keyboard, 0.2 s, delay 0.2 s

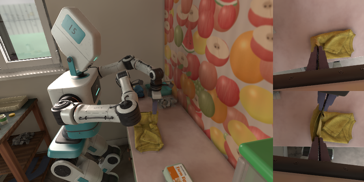R -45 548 844, 20 98 10, 1 10 -99, 4. L 71 549 846, -6 99 10, 1 11 -99, 4. Base. Camera 701, -3 43 90, 100 8 0

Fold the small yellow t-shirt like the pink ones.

R> w10 q2 L> w13 q1 x1 B 0 0 -1.8
